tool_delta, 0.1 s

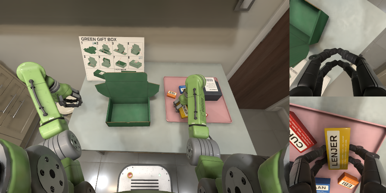R 242 746 394, 0 100 0, -98 0 -21, 54, tips 19 -35 146, 18 35 147, -18 35 147, -18 -35 146. L -362 611 354, 22 97 8, -84 23 -49, 0, tips 19 5 146, 18 -8 146, -18 -6 147, -18 6 147. Base. Head 0 57. Camera 770, 0 84 54, 100 0 0

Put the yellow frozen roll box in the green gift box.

R500500501500500500483t500511497i500475493m500476494r500524494 L500500500t500496498i500504499m500506497r500494497 B500500500
